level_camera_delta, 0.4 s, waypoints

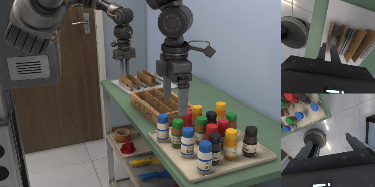R 81 323 761, 0 100 0, 23 0 -97, 110. L -93 498 1595, 0 100 0, 87 0 49, 16. Base. Camera 1375, -1 36 93, 100 2 0

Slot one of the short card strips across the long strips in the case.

R500500500 L502546497500501500500 B500500500
